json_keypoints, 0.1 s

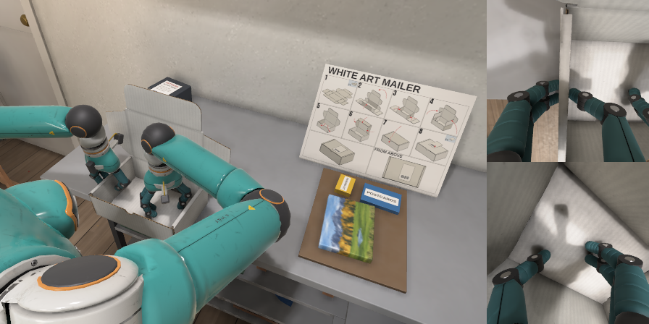R 425 -33 820, 2 4 -100, -62 79 2, 52, tips 0 -35 145, 12 34 146, -12 34 147. L 418 120 839, 14 0 -99, -4 -100 -1, 8, tips 0 9 141, 12 -17 146, -12 -17 146. Base. Camera -47 -401 1503, 71 24 -67, 37 -93 5
{"right": {"points": [422.4, -38.4, 939.7, 447.5, -61.4, 819.1, 402.9, -4.6, 820.6], "thumb": [0.0, -35.4, 145.3], "index": [11.5, 33.9, 146.3], "middle": [-11.5, 34.1, 146.6]}, "left": {"points": [402.1, 119.7, 958.3, 417.8, 105.8, 839.3, 418.8, 134.1, 839.5], "thumb": [0.0, 8.6, 140.7], "index": [11.5, -17.0, 146.1], "middle": [-11.5, -16.8, 146.0]}, "base": [0.0, 0.0, 0.000]}

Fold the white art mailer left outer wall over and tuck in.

{"right": {"points": [422.8, -41.2, 931.7, 446.6, -64.1, 810.4, 400.6, -4.9, 813.4], "thumb": [0.0, -38.1, 146.3], "index": [11.5, 34.0, 146.2], "middle": [-11.5, 34.9, 146.6]}, "left": {"points": [402.7, 120.2, 957.5, 418.4, 106.6, 838.4, 419.4, 134.5, 838.7], "thumb": [0.0, 8.2, 140.5], "index": [11.5, -17.0, 146.0], "middle": [-11.5, -16.8, 145.9]}}
